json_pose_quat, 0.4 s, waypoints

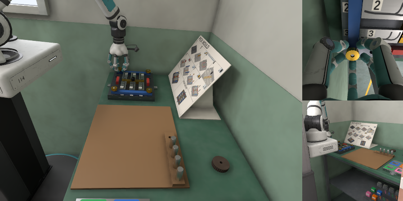R 363 435 59, 0 0 -100, -70 -71 0, 36, tips 0 -27 147, 25 -8 147, 16 21 147, -15 21 146, -25 -8 146. Base. Camera 601 -517 502, -3 83 -56, 99 9 8
{"arm": {"position": [0.363, 0.435, 0.059], "rotation": [0.001, 0.925, -0.379, -0.001], "gripper": 0.036, "thumb": [0.000, -0.027, 0.147], "index": [0.025, -0.008, 0.147], "middle": [0.016, 0.021, 0.147], "ring": [-0.015, 0.021, 0.146], "little": [-0.025, -0.008, 0.146]}, "base": [0.000, 0.000, 0.000]}

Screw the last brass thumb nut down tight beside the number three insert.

{"arm": {"position": [0.363, 0.434, 0.059], "rotation": [0.002, 0.913, -0.407, -0.001], "gripper": 0.025, "thumb": [0.000, -0.020, 0.147], "index": [0.019, -0.006, 0.147], "middle": [0.013, 0.017, 0.147], "ring": [-0.013, 0.017, 0.146], "little": [-0.022, -0.007, 0.146]}}
